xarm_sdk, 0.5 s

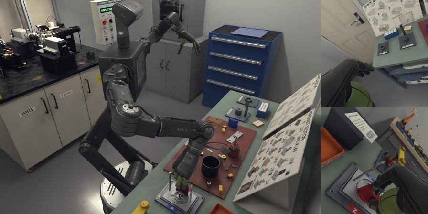R 369 -502 63, -15 -1 -99, -40 -91 7, 6, tips 14 37 124, 23 57 126, 6 58 125, -10 43 56, -22 42 50. L 334 302 306, 0 0 -100, -100 0 0, 96, tips 15 12 123, 21 -106 124, 4 -106 125, -13 -107 122, -28 -104 102. Base. Camera 376 -1083 775, -13 84 -53, 99 15 -1
right.set_servo_cartesian([369.1, -502.3, 62.6, 176.1, 7.7, -24.3])
right.set_gripper_position(53)
right.move_thumb(13.7, 36.7, 124.2)
right.move_index(22.9, 57.3, 125.9)
right.move_middle(5.5, 58.0, 125.4)
right.move_ring(-10.1, 43.2, 55.6)
right.move_little(-22.0, 42.1, 50.5)
left.set_servo_cartesian([333.6, 302.0, 306.0, 179.8, 0.0, -89.9])
left.set_gripper_position(850)
left.move_thumb(15.0, 12.0, 123.1)
left.move_index(21.1, -105.7, 124.2)
left.move_middle(4.0, -106.2, 125.3)
left.move_ring(-12.6, -106.9, 121.5)
left.move_little(-28.2, -104.4, 102.2)
base.move(0.0, 0.0, 0.0)

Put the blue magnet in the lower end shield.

right.set_servo_cartesian([369.2, -502.4, 62.9, 176.1, 7.6, -24.3])
right.set_gripper_position(190)
right.move_thumb(14.7, 28.7, 124.2)
right.move_index(22.6, 65.4, 125.8)
right.move_middle(6.6, 64.8, 125.3)
right.move_ring(-10.0, 40.6, 63.5)
right.move_little(-22.1, 40.5, 55.3)
left.set_servo_cartesian([333.8, 302.1, 305.9, 179.8, 0.0, -89.9])
base.move(0.1, 0.1, 0.0)
